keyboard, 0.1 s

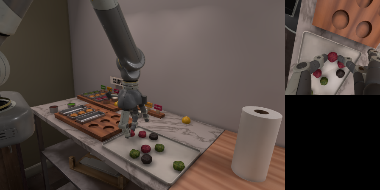R -39 344 672, 1 100 3, 36 -3 93, 28, tips 0 -27 176, 30 111 168, 0 25 178, -30 112 167. Base. Camera 392, 1 28 96, 100 -3 0

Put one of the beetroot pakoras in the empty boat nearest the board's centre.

> a12 r12 w12 x15 index 0 -3 2 ring 0 -2 2
